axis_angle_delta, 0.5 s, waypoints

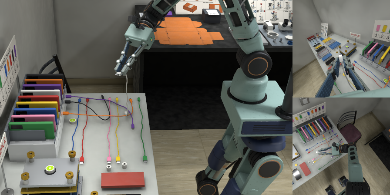R 507 -17 350, 46 73 -50, 85 -53 1, 15. Base. Camera 532 1285 1041, -8 -84 -53, -100 7 4

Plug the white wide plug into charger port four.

position: 0.3 -2.1 9.2; rotation: 0.62 -0.49 -0.61 20.0; gripper: 0.0
